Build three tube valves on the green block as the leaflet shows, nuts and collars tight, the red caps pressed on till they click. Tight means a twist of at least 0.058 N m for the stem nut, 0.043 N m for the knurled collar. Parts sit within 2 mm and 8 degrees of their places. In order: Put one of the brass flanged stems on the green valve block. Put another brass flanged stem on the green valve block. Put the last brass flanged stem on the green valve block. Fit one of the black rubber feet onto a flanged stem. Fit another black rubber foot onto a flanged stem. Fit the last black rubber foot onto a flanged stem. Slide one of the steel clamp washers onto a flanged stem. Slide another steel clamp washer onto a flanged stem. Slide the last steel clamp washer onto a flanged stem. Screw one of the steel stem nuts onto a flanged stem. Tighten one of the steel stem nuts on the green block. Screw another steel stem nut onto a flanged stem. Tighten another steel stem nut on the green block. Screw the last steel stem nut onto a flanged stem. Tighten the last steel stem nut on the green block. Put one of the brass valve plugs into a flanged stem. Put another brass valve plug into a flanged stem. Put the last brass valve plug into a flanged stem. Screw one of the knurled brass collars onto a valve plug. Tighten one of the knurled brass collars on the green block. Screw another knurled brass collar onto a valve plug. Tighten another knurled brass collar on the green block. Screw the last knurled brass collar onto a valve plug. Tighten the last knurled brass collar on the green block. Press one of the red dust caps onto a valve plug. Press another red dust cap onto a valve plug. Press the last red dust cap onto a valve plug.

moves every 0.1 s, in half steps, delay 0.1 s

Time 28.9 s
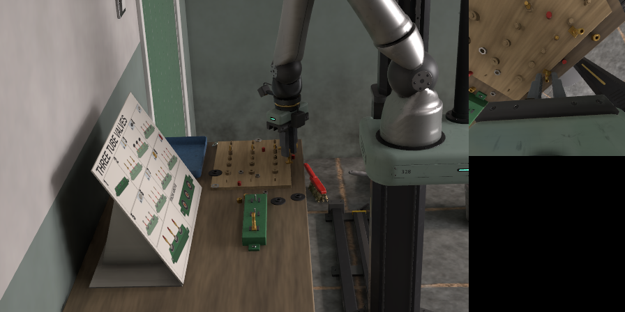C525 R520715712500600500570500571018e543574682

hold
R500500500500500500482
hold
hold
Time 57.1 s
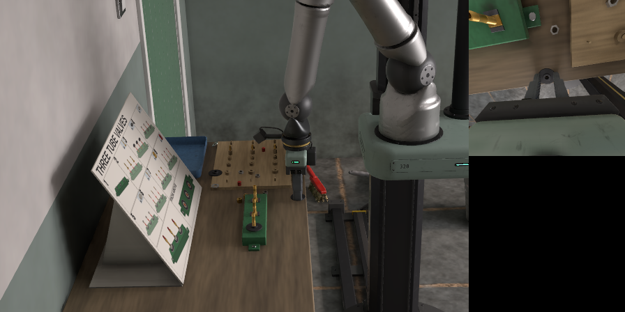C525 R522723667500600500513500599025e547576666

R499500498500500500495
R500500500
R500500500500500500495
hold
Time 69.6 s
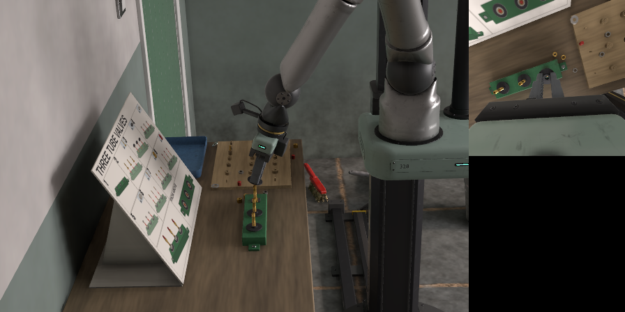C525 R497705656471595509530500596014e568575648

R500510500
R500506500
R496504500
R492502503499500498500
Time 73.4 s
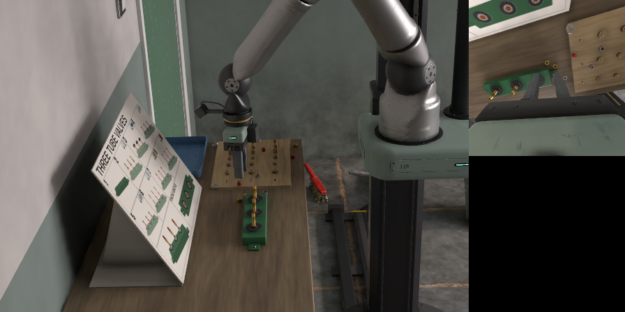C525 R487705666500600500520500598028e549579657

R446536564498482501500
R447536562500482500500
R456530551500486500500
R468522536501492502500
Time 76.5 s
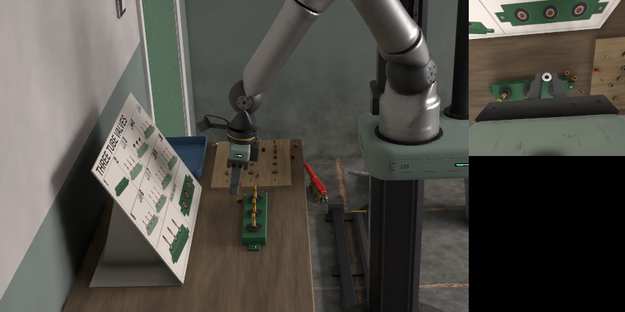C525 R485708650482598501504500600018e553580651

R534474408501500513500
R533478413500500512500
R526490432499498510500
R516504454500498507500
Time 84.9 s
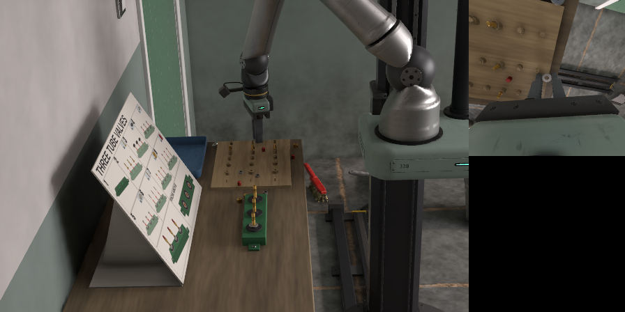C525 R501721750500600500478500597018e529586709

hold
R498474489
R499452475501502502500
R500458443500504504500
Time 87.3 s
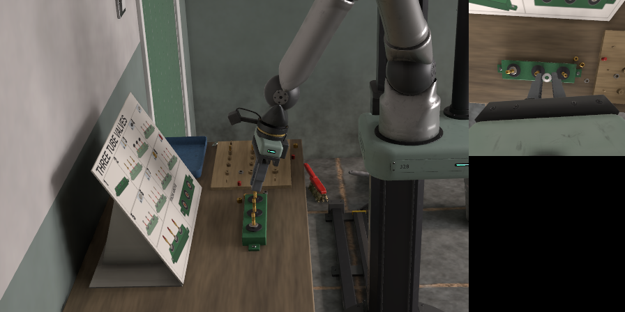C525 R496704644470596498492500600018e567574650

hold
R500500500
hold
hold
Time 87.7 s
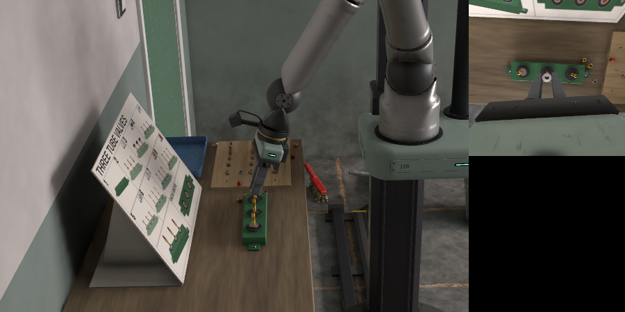C525 R496703640469595497492500600018e569575647

hold
R500510500
R499518498501500497500
R497518499
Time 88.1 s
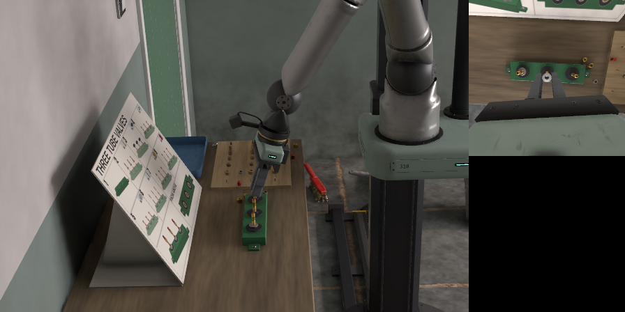C525 R496705640469595498492500600018e568576647

R498514501
R498510501
R500508500
R497504499
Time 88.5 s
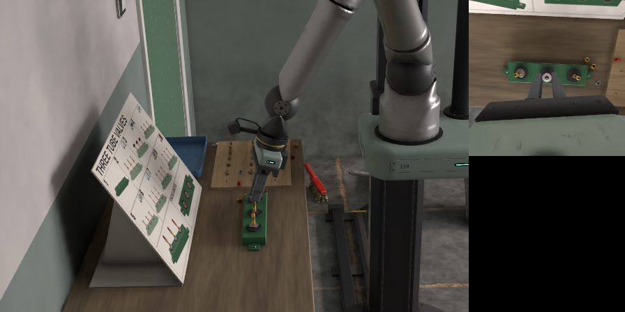C525 R496708640470595498492500600018e565577647

R493500500499500498500
R494500499500500488500
R497502499502500477500
R497502499503500475500
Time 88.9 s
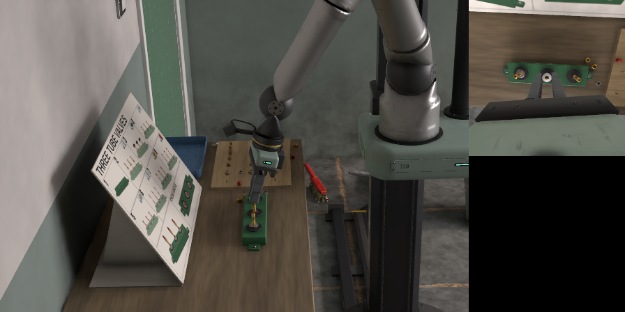C525 R495708640476597498492500600018e563578646

R497502499503500475500
R498502501501500476500
R498502501501500476500
R500504500500500486500
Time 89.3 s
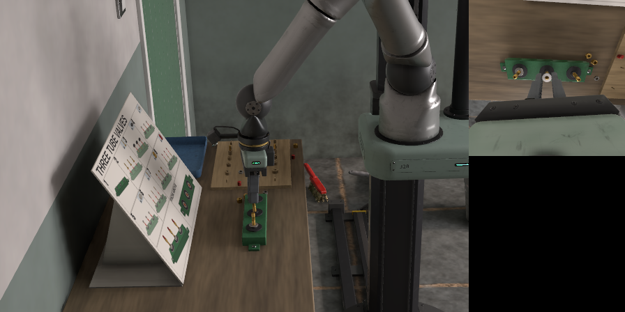C525 R495708640496600500492500600018e559582642

R504506500
hold
hold
hold
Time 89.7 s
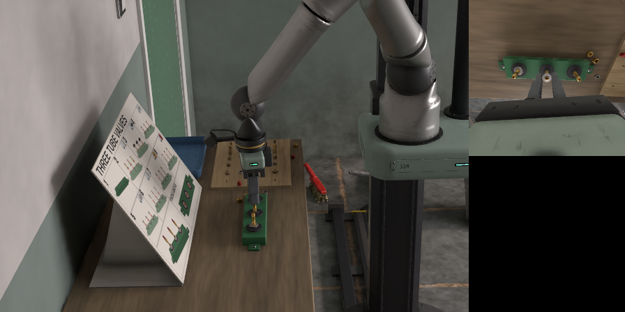C525 R495709640500600500492500600018e556584642

R500518500
R500534500
R500532500
R500520500
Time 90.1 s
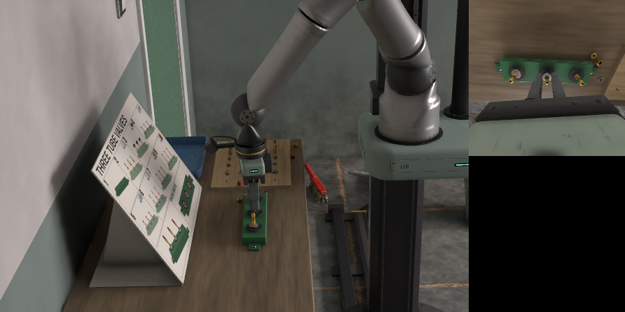C525 R495714640501600500492500600018e554586641

R500510500
R500504500500502500511
hold
hold
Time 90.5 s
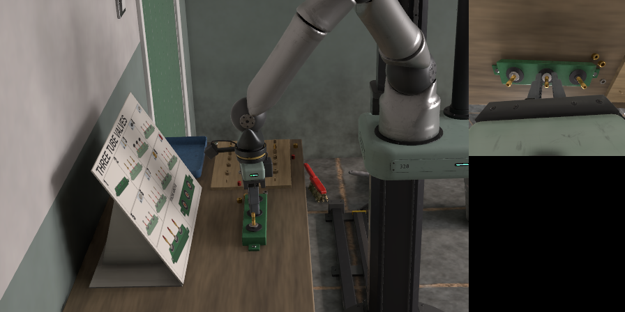C525 R495716640501600500493500600028e553587640

hold
hold
hold
R499470498
R499440503
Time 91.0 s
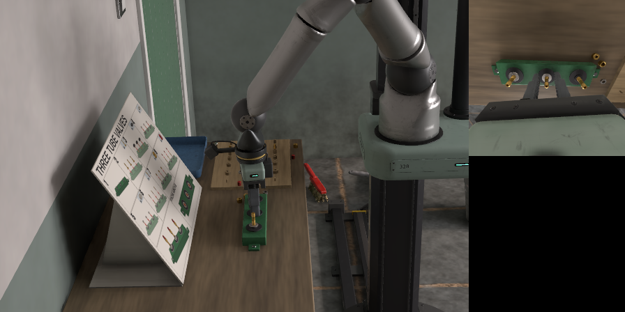C525 R495715640501600501493499600029e553587640

R494434528500500496500
R486448553500500493500
R482476577499502491500e479492530
R479500591500504488500
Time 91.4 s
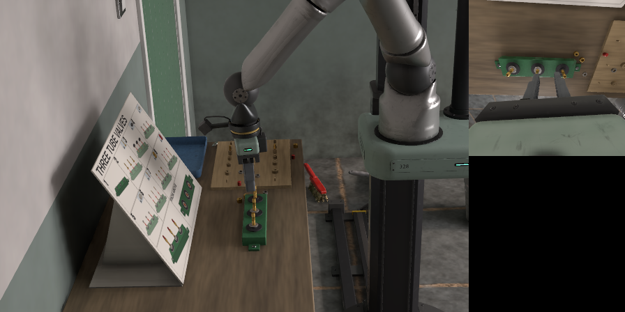C525 R493702648504600500493500600029e557581646

R475512596500504488500
R478514596501504490500
R480514597501502490500
R478514596500502488500
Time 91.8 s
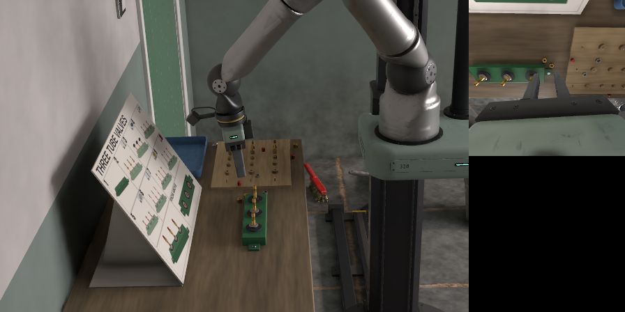C525 R488705669512599500496501600029e546583652

R476514598500504488500
R475514596501504490500
R477514595501502490500
R478514596501502490500
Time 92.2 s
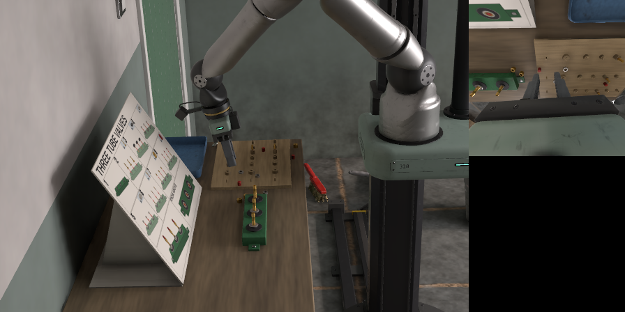C525 R483708691521598499498501600029e533589660

R478514596501504490500e444542539
R478514596501504490500e447544543
R477514595501502490500e448546549
R478514596501502490500e451548554
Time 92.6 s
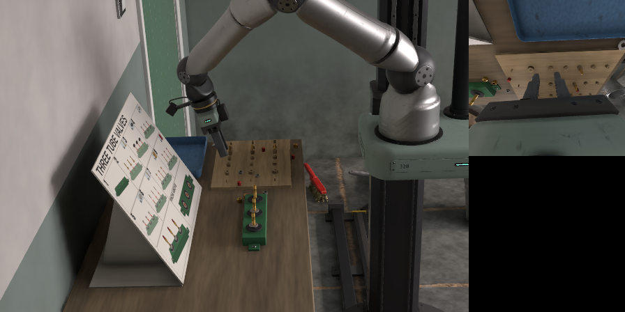C525 R478711712529596499501501600029e520598670

R478514596501502490500e454552559
R478512596501504490500e458554561
R478512596501504490500
R477514592501502490500
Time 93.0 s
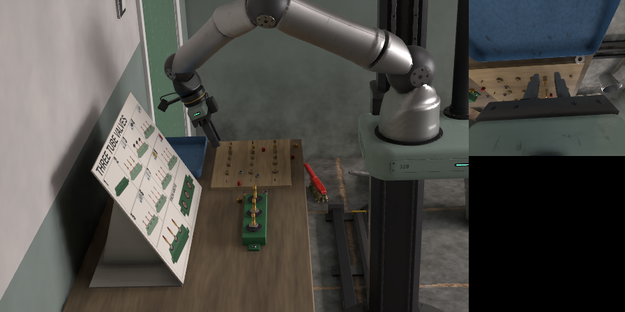C525 R472714734537593498503501600029e510609683

R482512577500502493500
R487510558500502493500
R494506532
hold
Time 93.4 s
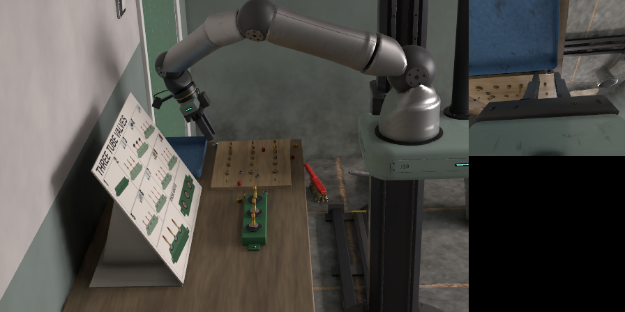C525 R469716749543590498505500600029e504621696

hold
hold
hold
R506514499501500490500
R513526499500502481500
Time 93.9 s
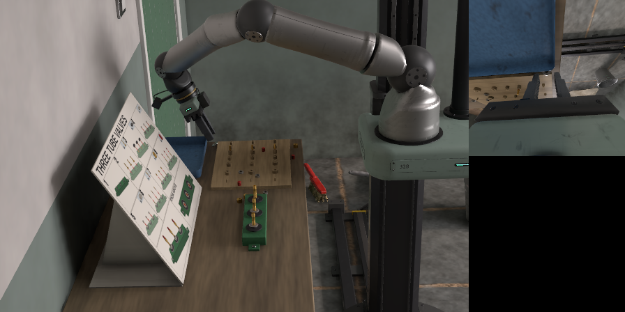C525 R469716750542591498505500600029e504621697

R512526500499502484500
R510518501
hold
R502504499
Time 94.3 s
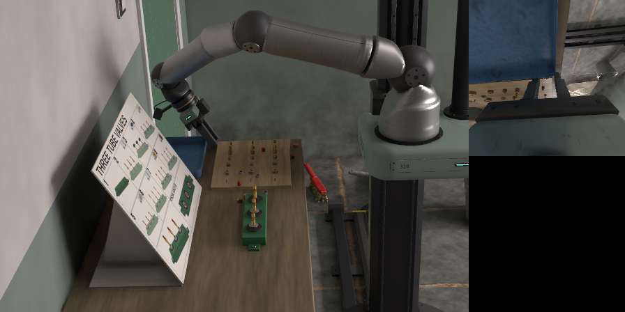C525 R471721750551586498505500600029e501628699

hold
R500500500500500500471
hold
hold
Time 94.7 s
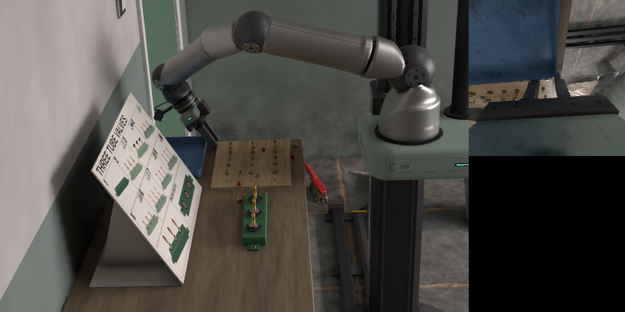C525 R471722750551586498505500600029e501628699

hold
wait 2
R503474489499500503500
R506450475500500507500
R514456447501500513500
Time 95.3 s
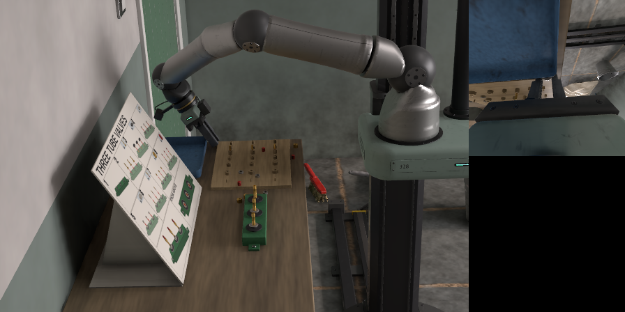C525 R472719749551586497505500600018e502626698

R523476420501500521500e537420423
R526484406501500525500e546418419
R528486405501500525500
R526488406501500525500
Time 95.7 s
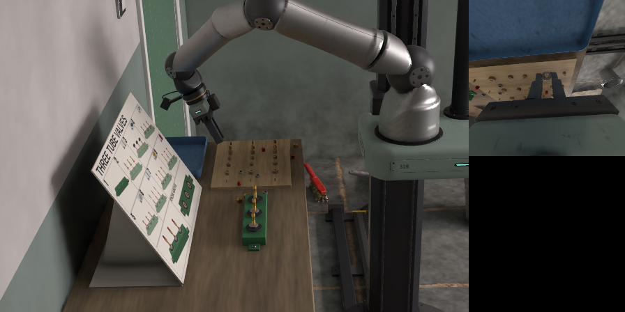C525 R476713733537593498505500600018e510608683

R525490404501500525500
R527488403500500523500
R525488404500502523500
R526488406501502525500
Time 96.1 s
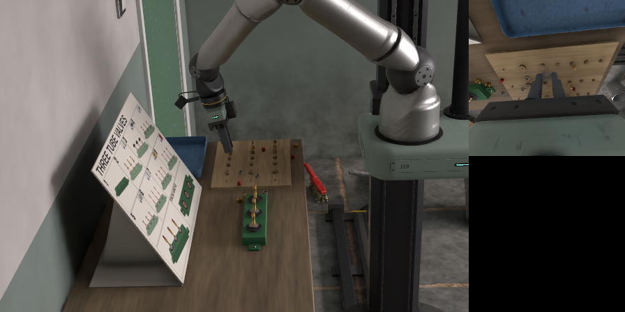C525 R482710711518598499505500600018e525592671

R526488406501500525500
R526488406501500525500
R526488406501500525500
R527488403501500525500
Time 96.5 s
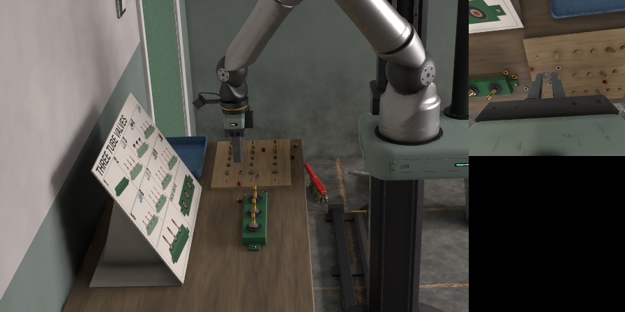C525 R488708690499600500506500600018e542580663

R525490404501500525500
R525490404501500525500
R525488409500500523500
R522490422501500521500
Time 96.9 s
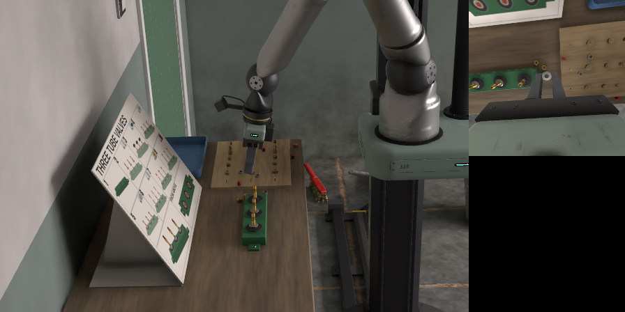C525 R494705669479598502506500600018e558574658

R515494441501500516500
R508496467
hold
hold
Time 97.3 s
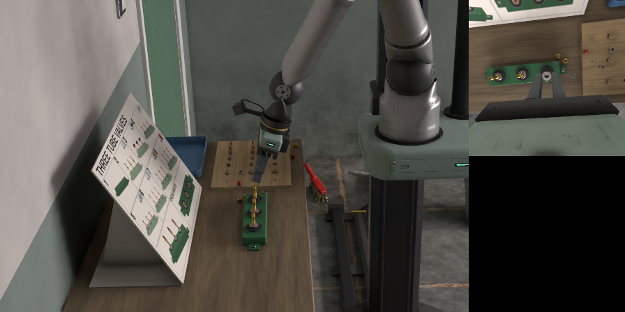C525 R498703656468595502506500600018e567573653

R500510500497500499500
R499518498496500500500
R496518500
R498514501
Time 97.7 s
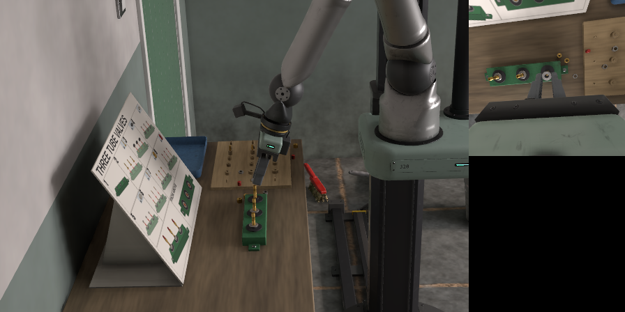C525 R498706656468595500507502600018e564573656

R500510500
R500506500
R496504500
R491502501499500498500
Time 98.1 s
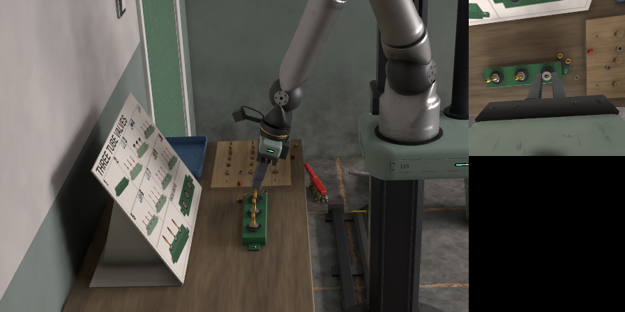C525 R497708656468595500506502600018e560573657

R496502500498500489500e498510478
R497500499499500479500
R497500499499500475500
R497500499497500473500
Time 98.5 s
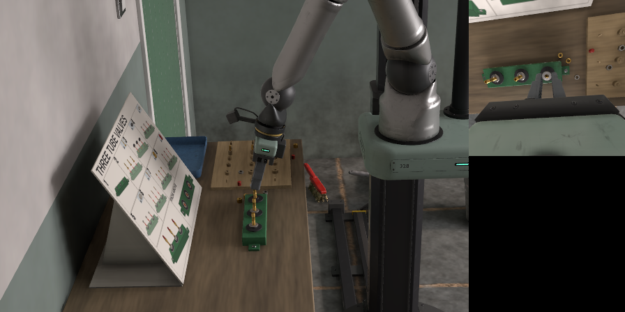C525 R497708656477597499507503600018e560575652

R497502499497500473500
R497502499500498477500
R500504500499498487500
R503504501
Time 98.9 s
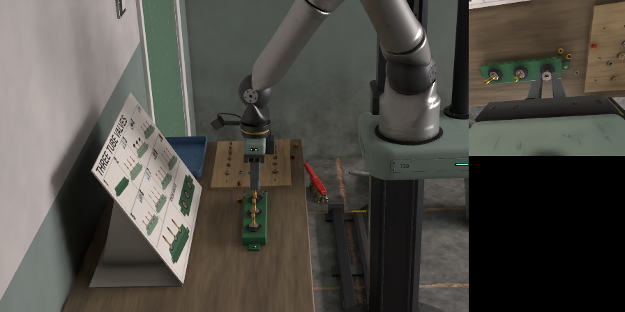C525 R497708656497600498506502600018e555580648

hold
hold
hold
R500518500
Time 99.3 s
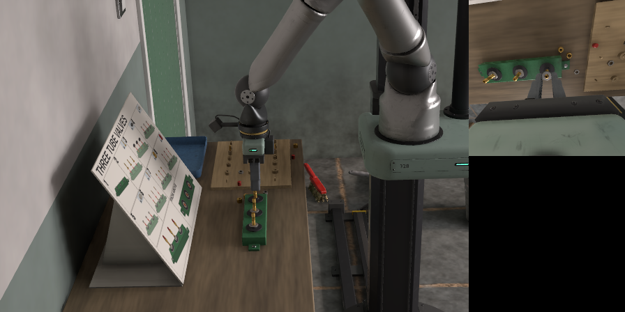C525 R497709656499600498506503600018e555580648

R500536500
R500534500
R500520500
R500510500
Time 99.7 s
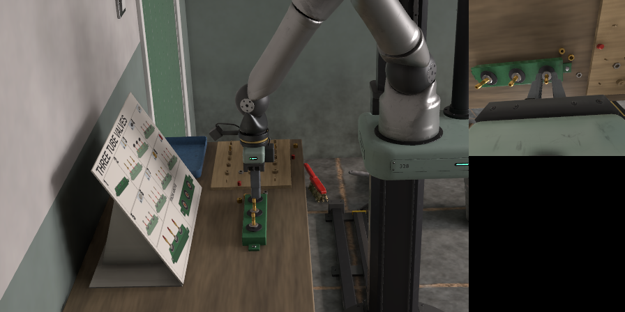C525 R497714656499600498506502600018e551583647

R500504500500500500511
hold
hold
hold
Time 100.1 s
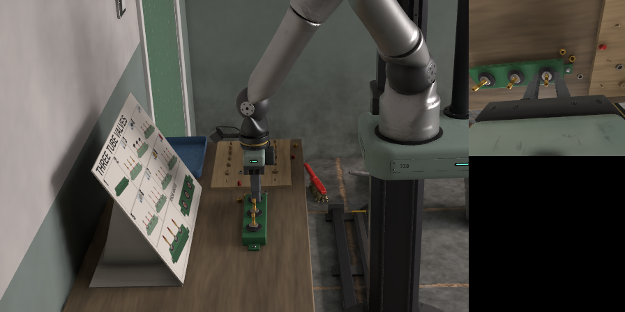C525 R497716656499600498506503600029e550584647

hold
hold
R500472500
R501446502500496500500
R504444514501470502500
